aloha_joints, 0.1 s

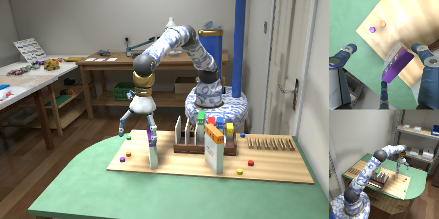R joints 22 42 5 63 -9 71 -125, 610 -220 139, 3 -11 -99, -32 94 -11, 131, tips 0 -74 146, 64 36 146, -63 37 147. Torso joints 514. Base. Camera 1473 51 596, -91 -19 -38, -18 98 -5
[0.391, 0.738, 0.089, 1.102, -0.158, 1.241, -2.175, 0.92, 0.000, -0.074, 0.146, 0.064, 0.036, 0.146, -0.063, 0.037, 0.147, 0.514, 0.000, 0.000, 0.000]

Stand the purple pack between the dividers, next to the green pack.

[0.390, 0.741, 0.089, 1.110, -0.159, 1.229, -2.173, 0.92, 0.000, -0.074, 0.146, 0.064, 0.036, 0.146, -0.064, 0.037, 0.147, 0.514, 0.000, 0.000, 0.000]
